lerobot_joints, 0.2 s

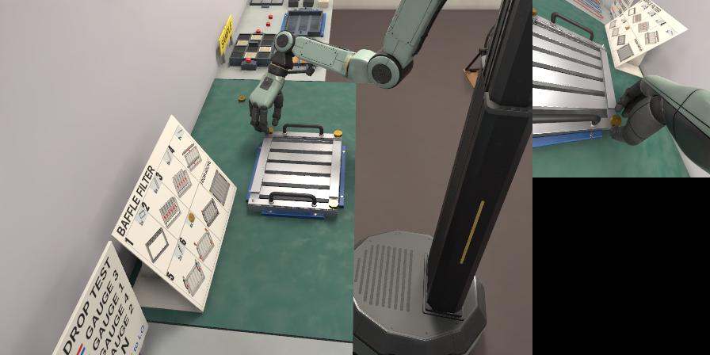R joints 22 9 83 39 -89 -85, 531 -43 61, 1 3 -100, 44 90 3, 30, tips 19 30 149, 31 80 150, 8 79 149, -13 48 79. Torso joints 811. Base. Camera 160 1151 976, 23 -70 -67, -96 -26 -6
{"j1.pos": 22.3, "j2.pos": 9.2, "j3.pos": 83.3, "j4.pos": 38.6, "j5.pos": -89.4, "j6.pos": -85.2, "grip.pos": 26, "thumb_x.pos": 19.4, "thumb_y.pos": 29.7, "thumb_z.pos": 148.7, "index_x.pos": 30.8, "index_y.pos": 80.1, "index_z.pos": 149.7, "middle_x.pos": 7.9, "middle_y.pos": 78.5, "middle_z.pos": 149.3, "ring_x.pos": -13.4, "ring_y.pos": 48.2, "ring_z.pos": 79.3, "t1.pos": 810.6, "forward.pos": 0.0, "left.pos": 0.0, "turn_left.pos": 0.0}

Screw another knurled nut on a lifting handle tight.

{"j1.pos": 22.0, "j2.pos": 11.5, "j3.pos": 79.9, "j4.pos": 38.7, "j5.pos": -92.7, "j6.pos": -90.9, "grip.pos": 23, "thumb_x.pos": 19.5, "thumb_y.pos": 32.5, "thumb_z.pos": 148.7, "index_x.pos": 30.8, "index_y.pos": 79.0, "index_z.pos": 149.8, "middle_x.pos": 7.9, "middle_y.pos": 78.3, "middle_z.pos": 149.3, "ring_x.pos": -13.4, "ring_y.pos": 47.7, "ring_z.pos": 79.5, "t1.pos": 810.6, "forward.pos": 0.0, "left.pos": 0.0, "turn_left.pos": 0.0}
